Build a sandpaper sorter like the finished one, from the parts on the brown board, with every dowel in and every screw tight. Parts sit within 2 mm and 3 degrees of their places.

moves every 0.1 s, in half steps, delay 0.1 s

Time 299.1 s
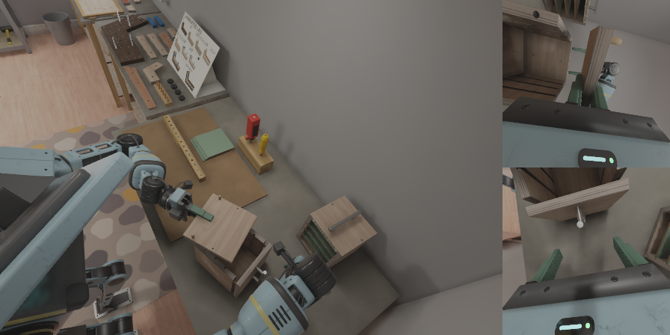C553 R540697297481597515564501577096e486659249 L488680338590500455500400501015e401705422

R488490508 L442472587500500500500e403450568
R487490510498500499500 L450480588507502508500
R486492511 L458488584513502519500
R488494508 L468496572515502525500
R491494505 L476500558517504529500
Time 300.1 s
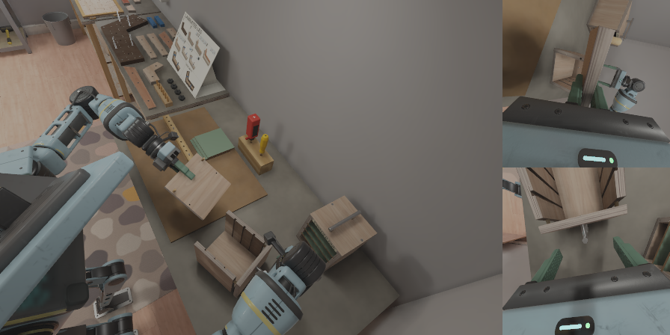C553 R534693302481597515564501577096e486657247 L471680371575551458542414471015e369669442

R492508504 L529542441531506548500e626450450
R492510504 L528540440531506548500e623452437
R492506507 L525536440530506545500e621452420
R492508507 L525536440530506545500e611456410
R493506505 L527534442531506548500
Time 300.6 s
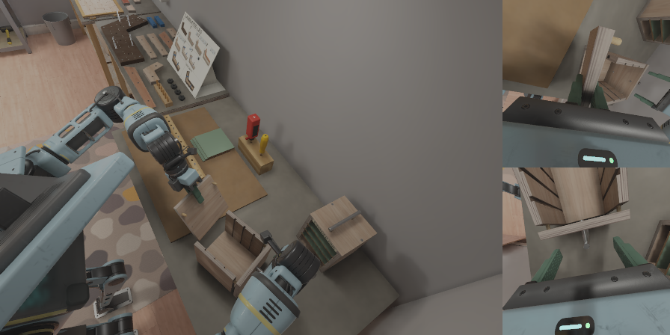C553 R532695304482597515565501576096e486658245 L478692356540588476571454447015e400655427

R493508505 L526534446529506547500
R493508505 L518540455525506539500
R493508505 L511550470522504530500
L506540487515502520500
R497500503 L502520494505502509500
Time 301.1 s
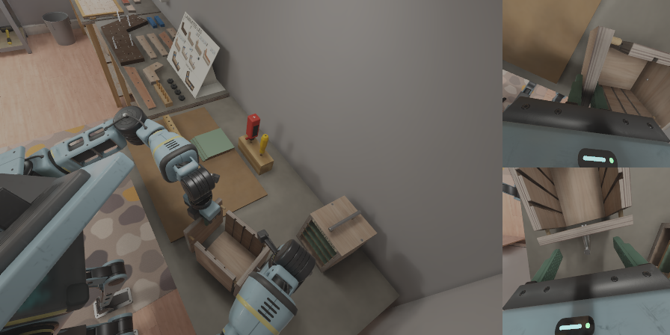C553 R530698305481597515565501576096e487660244 L483703344503600499578496437015e424651400

R499500502 L500506497
L498500499500500500500
hold
hold
hold
R495512503 L504504495502500501500
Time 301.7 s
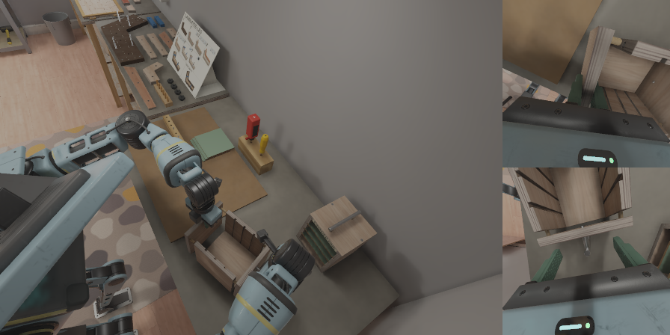C553 R530698305481597515565501576096e487660244 L483705344501600500577499437015e426653397

R491524508501500498500 L506512492503500500500
R492522507 L503514493
R493510505 L501508498
R493502505 L500504500
hold
